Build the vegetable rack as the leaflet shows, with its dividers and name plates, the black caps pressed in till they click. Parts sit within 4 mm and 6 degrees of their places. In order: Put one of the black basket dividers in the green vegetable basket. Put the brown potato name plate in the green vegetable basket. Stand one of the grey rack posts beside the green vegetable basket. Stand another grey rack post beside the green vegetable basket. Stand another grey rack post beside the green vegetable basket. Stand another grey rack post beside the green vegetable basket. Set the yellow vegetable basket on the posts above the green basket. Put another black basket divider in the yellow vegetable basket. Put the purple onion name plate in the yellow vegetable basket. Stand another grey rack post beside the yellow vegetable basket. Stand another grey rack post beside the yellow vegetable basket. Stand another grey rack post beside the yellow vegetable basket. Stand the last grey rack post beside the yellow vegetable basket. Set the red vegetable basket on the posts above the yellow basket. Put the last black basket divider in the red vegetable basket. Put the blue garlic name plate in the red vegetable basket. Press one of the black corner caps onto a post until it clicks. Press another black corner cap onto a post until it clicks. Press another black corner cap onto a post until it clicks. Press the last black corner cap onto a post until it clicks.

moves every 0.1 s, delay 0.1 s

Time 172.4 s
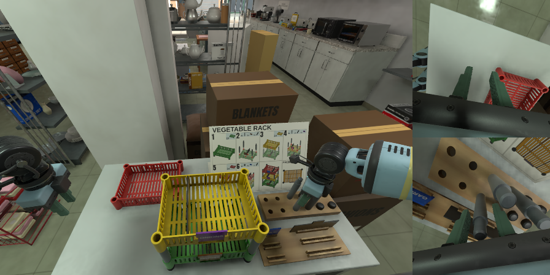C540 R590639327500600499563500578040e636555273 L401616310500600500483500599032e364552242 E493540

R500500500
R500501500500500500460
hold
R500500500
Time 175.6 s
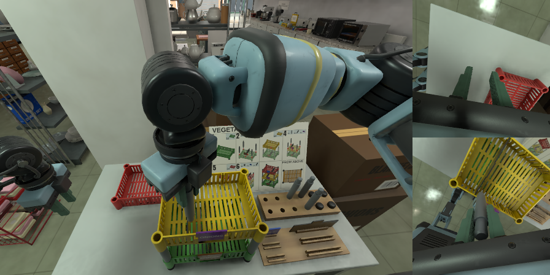C540 R491573290500600500564500577021e566523308 L401617311500600500483500599032e364553243 E493540

R464510487e463499495
R478513492
R491509497
R498504499
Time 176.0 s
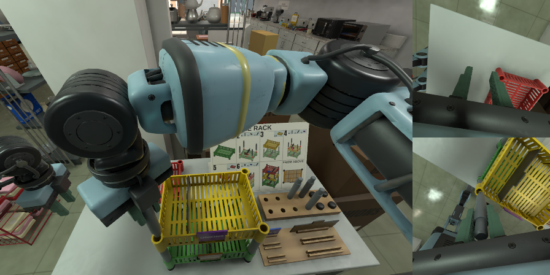C540 R475577284501600500564500577021e549522306 L401616310500600500483500599032e365552242 E493540

hold
hold
hold
R501502501
R502504501499499499500
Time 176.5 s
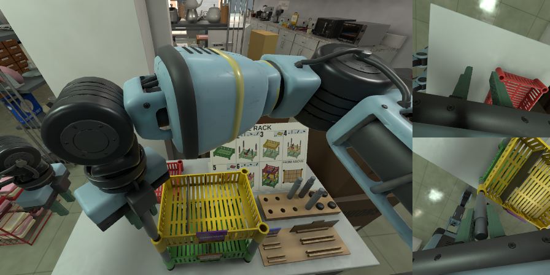C540 R475578283500600500564500577021e549523306 L401616310500600500483500599032e364552242 E493540

R501505501
R500505501
R500505500
R500505500
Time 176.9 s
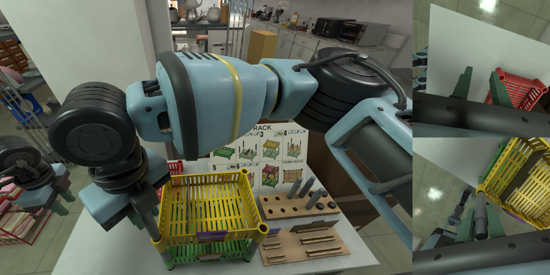C540 R475580284501600499564500577021e549525306 L401616310500600500483500599032e364552242 E493540

R500505500
R500505500
R500505500
R500505500
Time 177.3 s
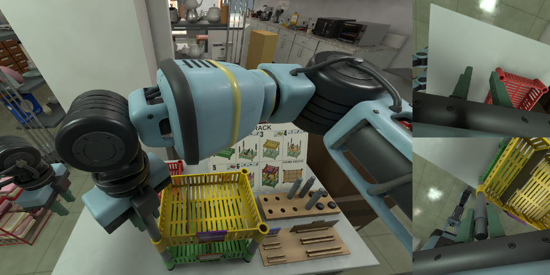C540 R475582284501600499564500577021e549526307 L401616310500600500483500599032e364552242 E493540

R500506500
R500506500
R500505500
R500505499
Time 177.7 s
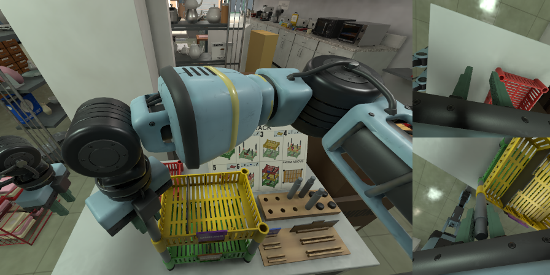C540 R475584284501600499564500577021e548527307 L401616310500600500483500599032e364552242 E493540

R500506499
R500506500
hold
hold
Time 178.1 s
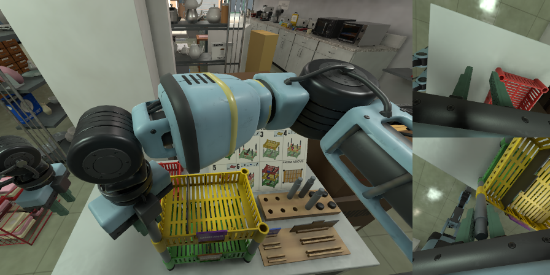C540 R475587283501600499564500577021e548528307 L401616310500600500483500599032e364552242 E493540

R500501500500500500519
hold
hold
hold
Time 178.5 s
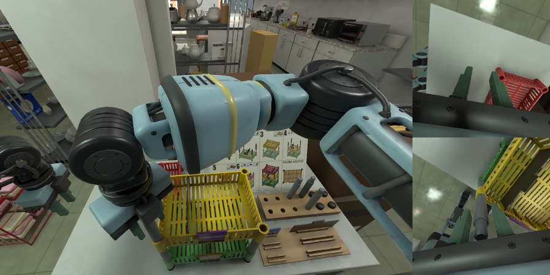C540 R475587283501600499564500577040e548528307 L401616310500600500483500599032e364552242 E493540

hold
R500492500
R500480500
R501466500
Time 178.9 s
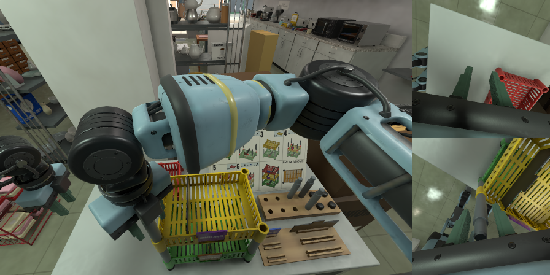C540 R475584283501600499564500577040e548526307 L401616310500600500483500599032e364552242 E493540

R501455500e503476494
R507457503e508475494
R515468507
R527486513
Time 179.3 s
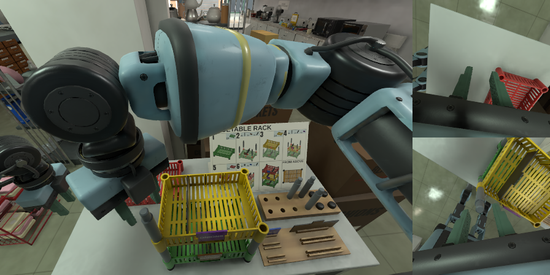C540 R477568285501600500564500577040e552518305 L401617311500600500483500599032e364552242 E493540

R539502519
R545514523
R547519523500500500500
R546521522
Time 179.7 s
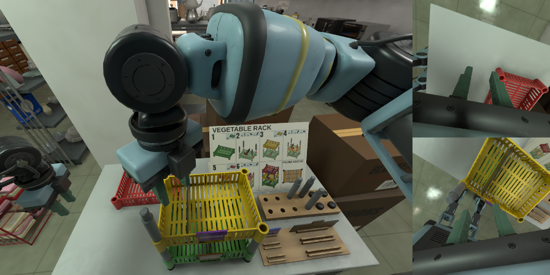C540 R491568292501600499564500577040e566521307 L401617311500600500483500599032e364553242 E493540

R545522522501500500500e549516497
R545523523e548514493
R545523523
R546524522
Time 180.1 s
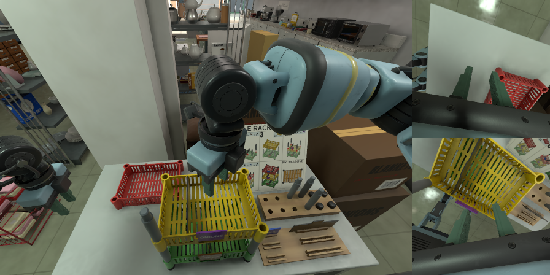C540 R511578302500600500564500577040e587528307 L401617311500600500483500599032e364553242 E493540

R546522522
R545522522
R545522523
R546523523e537511478
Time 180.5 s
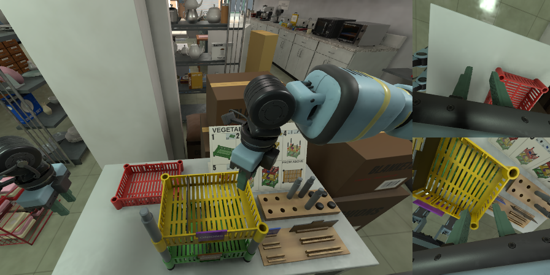C540 R530588311500600500563500577040e607537300 L401617311500600500483500599032e364553242 E493540

R546523522
R545522522
R545522522
R545522522
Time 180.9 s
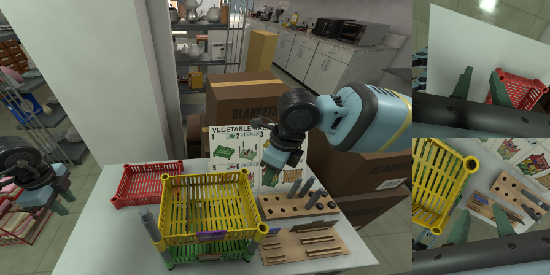C540 R550597320500600500563500577040e621542291 L401617311500600500483500599032e364553242 E493540

R546522522501500500500
R545523522
R545523522e513505485
R543524522e510504488
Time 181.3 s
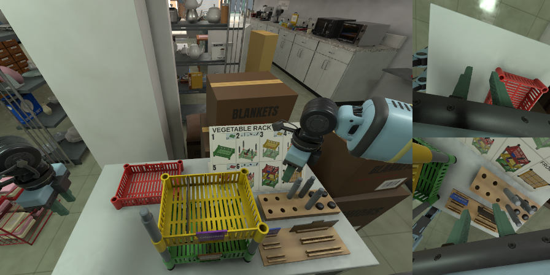C540 R572608331500600500563500577040e631547281 L401617311500600500483500599032e364553242 E493540

R541525521e507506491
R532525515
R520522509
R509515505
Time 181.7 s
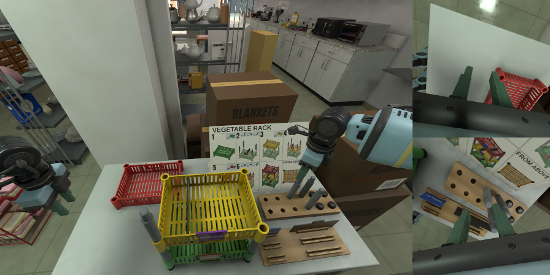C540 R586617338500600500563500577040e633549278 L401616310500600500483500599032e364552242 E493540

hold
hold
hold
R500509499
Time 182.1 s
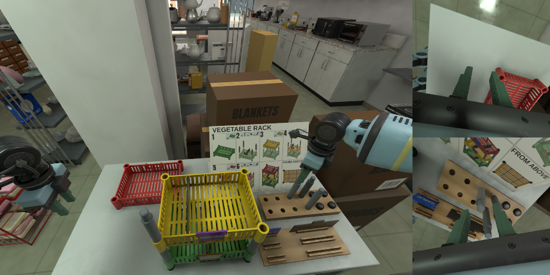C540 R589621340500600500563500578040e633550278 L401616310500600500483500599032e364552242 E493540

R501520499
R501530500
R500533501
R500530500
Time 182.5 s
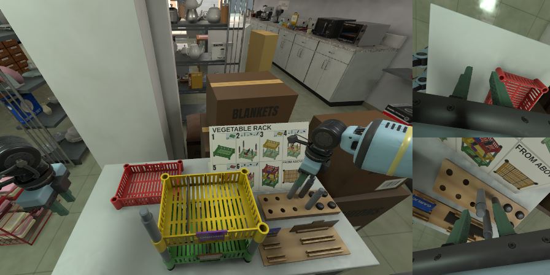C540 R589631339500600500563500578040e631554279 L401616310500600500483500599032e364552242 E493540

R500522500
R500512500
hold
R500500500
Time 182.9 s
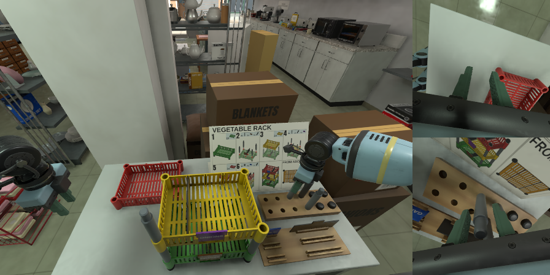C540 R589639339500600500563500578040e630557280 L401616310500600500483500599032e364552242 E493540

hold
R500500500500500500460
hold
hold
hold
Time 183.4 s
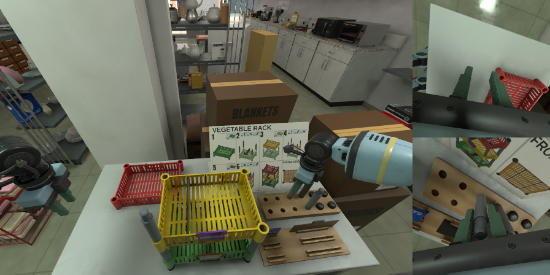C540 R589639339500600500563500578021e631557280 L401616310500600500483500599032e364552242 E493540

R500498500
R500489500
R499478500e503489498
R494465499e503485499
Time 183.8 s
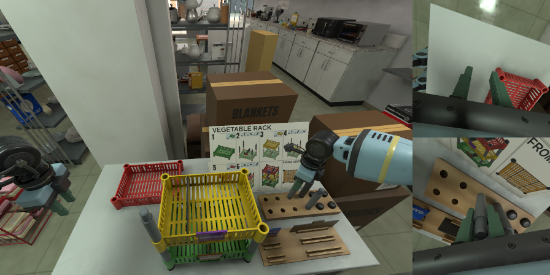C540 R589636339500600500563500578021e631556280 L401616310500600500483500599032e364552242 E493540

R488456499e502484500
R480453497e499486503
R473454497499500501500e495486507
R468458496e491487511
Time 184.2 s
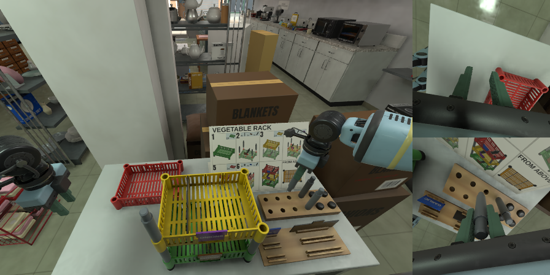C540 R581615339500600500563500577021e631548281 L401616311500600500483500599032e364552242 E493540

R465460496e488487514
R465460496e486486516
R465460496
R465459496
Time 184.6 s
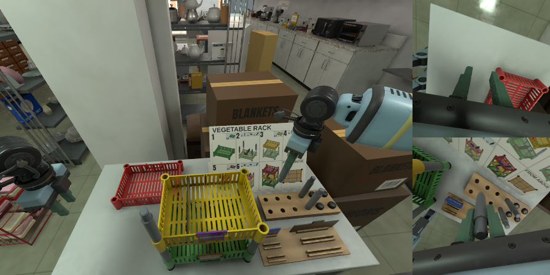C540 R566597337500600500563500577021e625542287 L401616310500600500483500599032e364552242 E493540

R464459496
R464461495
R464461496
R461465496e472480517
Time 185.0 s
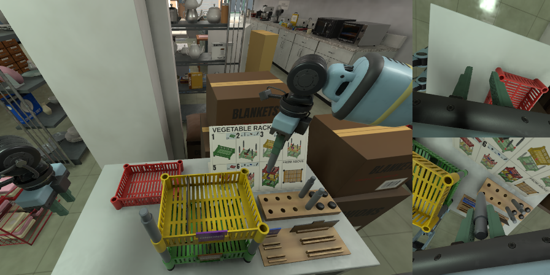C540 R551580335500600500563500577021e616535294 L401616310500600500483500599032e364552242 E493540

R457472495e468480517
R452481494
R449490494
R447497494
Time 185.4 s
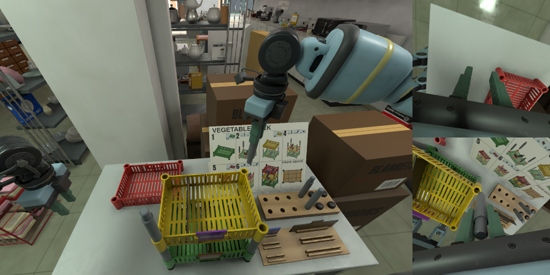C540 R533572333500600500563500577021e605530300 L401617311500600500483500599032e364553243 E493540

R447499494
R447500494e455495513
R447500494e453493510
R447500494e453494507
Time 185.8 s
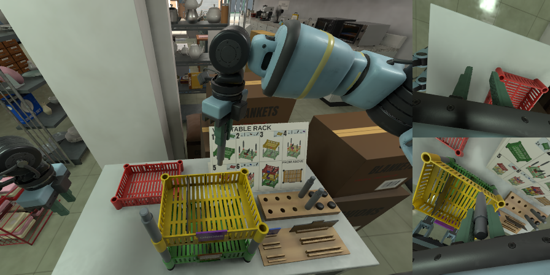C540 R510571330500600500564500577021e586528307 L401617311500600500483500599032e364552242 E493540

R447500494e451495504
R447501494
R447501494
R451504494
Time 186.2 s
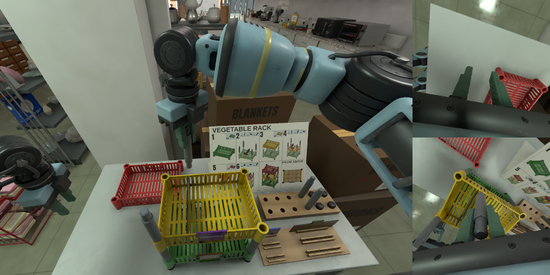C540 R487572328500600500564500577021e565526309 L401617311500600500483500599032e364552242 E493540

R457507495
R471514497
R486517499
R496512500
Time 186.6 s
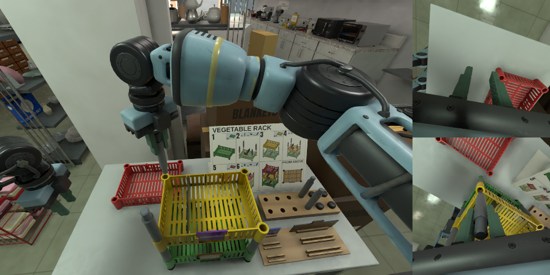C540 R472577326500600500563500577021e547529307 L401617311500600500483500599032e365553243 E493540

hold
R500500500
hold
R500500500
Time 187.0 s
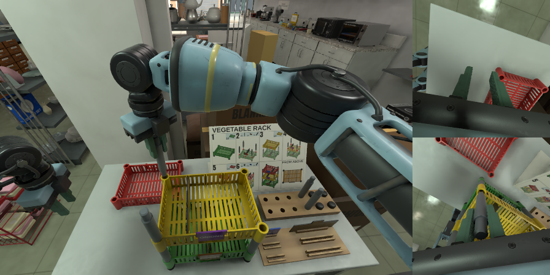C540 R471578326499600500563500577021e546530307 L401617311500600500483500599032e364553242 E493540

R500502500
R500504501500501500500e501499500
R500505501e501499500
R500505500
